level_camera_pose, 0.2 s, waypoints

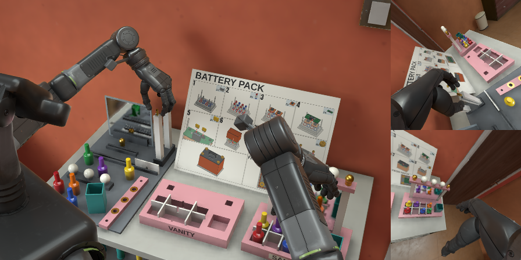R 203 696 711, 0 100 -1, 85 0 53, 96, tips 15 -12 123, 21 106 124, 4 106 125, -13 107 122, -28 104 102. L -120 819 1219, 0 100 0, -89 0 45, 35, tips 15 -22 124, 24 -72 126, 6 -72 125, -10 -41 66, -21 -39 60. Camera 1039, 0 59 80, 100 1 0
R551674428500600499585500553096t500500500i500500500m500500500r500500500l500500500 L470705555500600500411500545035t500500500i500500500m500500500r500500500l500500500

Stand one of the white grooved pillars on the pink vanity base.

Li500501500r500500499
